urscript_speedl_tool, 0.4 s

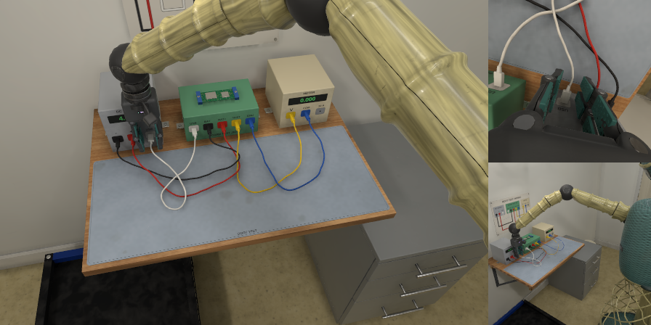R -241 693 692, 1 100 0, -98 1 -22, 34. Camera 755, 1 75 66, 100 -1 0

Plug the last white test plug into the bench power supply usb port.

speedl(in_tool([0.110, -0.032, -0.111, 0.00, 0.00, 0.00]), a=5)
rq_move(177)
